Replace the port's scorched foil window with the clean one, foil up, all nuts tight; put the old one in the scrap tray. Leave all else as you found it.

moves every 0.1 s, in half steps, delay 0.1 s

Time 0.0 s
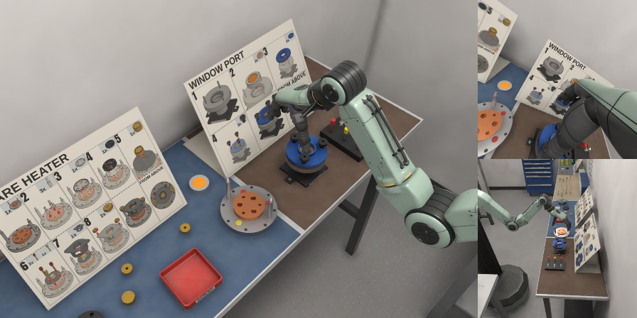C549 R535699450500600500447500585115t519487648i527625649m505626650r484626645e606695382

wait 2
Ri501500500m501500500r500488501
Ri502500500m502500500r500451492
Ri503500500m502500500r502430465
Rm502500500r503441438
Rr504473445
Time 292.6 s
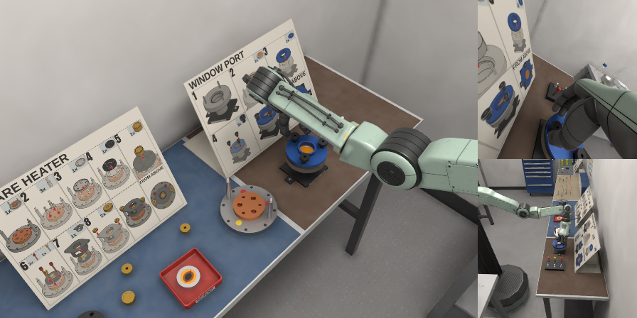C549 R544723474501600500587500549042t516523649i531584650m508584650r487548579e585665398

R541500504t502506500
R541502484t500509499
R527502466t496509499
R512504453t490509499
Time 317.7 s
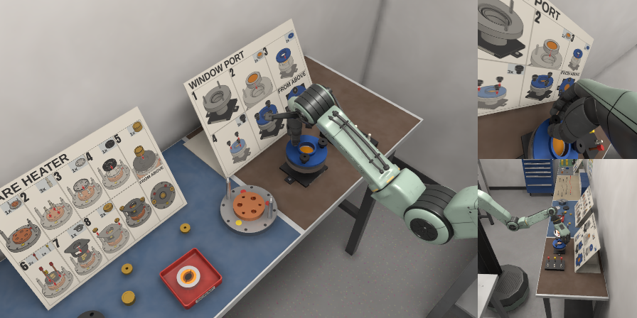C549 R543724469500600500507500600018t519536650i531573651m508574651r487548580e605694383

R500502500500510500500t505536483i496481492m499481490r500500496
R500500500500528500500t506543479i496478491m498478489
R500498500500544500500t507543479i496478491r500500496
R501498502500554500500m499478489
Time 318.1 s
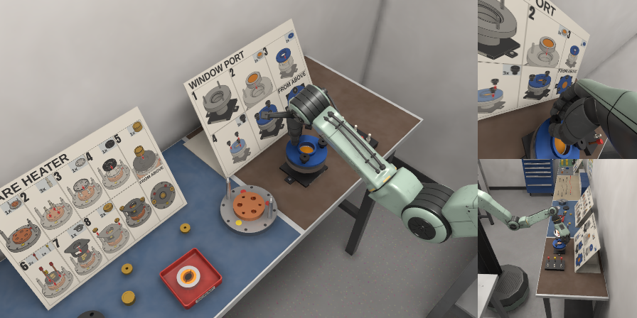C549 R543724469500600500518500598015t518538648i531571650m508573650r487548576e603692384

R499498503500560500500i495477490m502481490r500500497
R499498503499560498500r500501497
R499498503499558498500
R499498503500556500500t512542479r500501497
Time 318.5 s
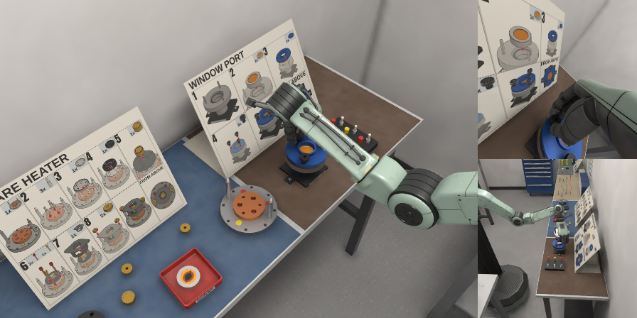C549 R543724469500600500557500582013t514539647i532571650m509573649r487549572e594683388

R500498500500554500500
R500498500500550500500t515542480m497478489r500501497
R501498502498540501500
R501498502498522501500
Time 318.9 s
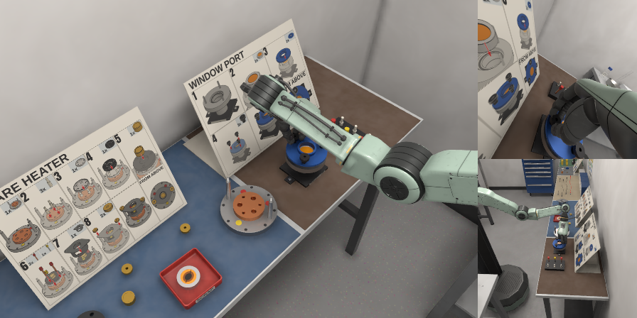C549 R542724469500600501585500553013t513540647i532571650m508573649r487550569e586670394

Rt516542479r500501499
R503498497
hold
R502498499500500500500t518543479
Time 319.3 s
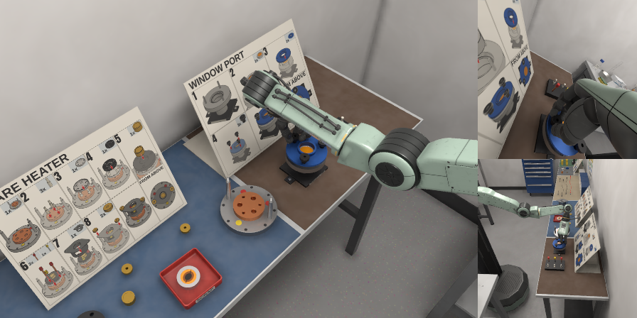C549 R542724469500600501589500545013t513539647i531570649m505573649r487551567e584665397

hold
hold
hold
hold
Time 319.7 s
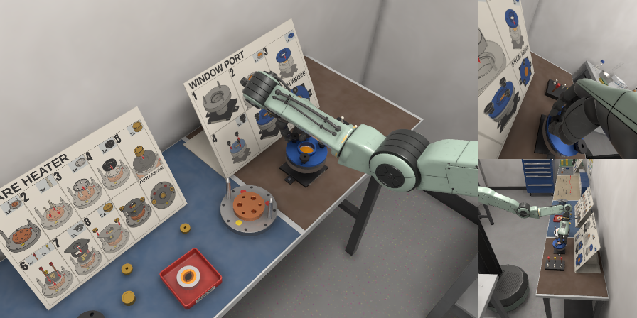C549 R542724469500600501589500546012t521540648i530569649m504572649r487551567e584666396

R502498499500500500500
Rt509542479
hold
hold
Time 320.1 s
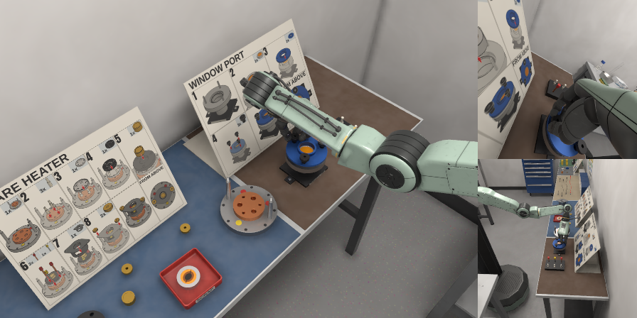C549 R542724469500600501588499547012t521540648i530569649m504572649r487551567e584666396

R501498497498500501500t507538483i497481492m502479489
R502498495t503518494i498491497m501491496
R502498495497498499500t500499500i499500500m500499500
R502498495497496499500i499501500m500501500
R502498495500494500500i500501500
